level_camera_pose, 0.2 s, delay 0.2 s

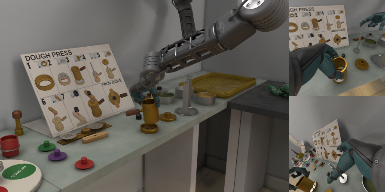R 62 275 1387, -35 44 -83, -92 0 39, 96, tips 15 -12 123, 23 106 124, 6 106 125, -10 40 66. L 20 340 1097, 32 86 39, 78 0 -63, 56, tips 15 -11 125, 24 -82 125, 6 -82 126, -10 -43 56. Base. Camera 1215, 0 28 96, 100 -1 0
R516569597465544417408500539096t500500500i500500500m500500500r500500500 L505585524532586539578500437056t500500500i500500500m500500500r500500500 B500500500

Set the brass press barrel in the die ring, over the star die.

L503587522531587540578501437041t504468493i498516498m500517496r500501501
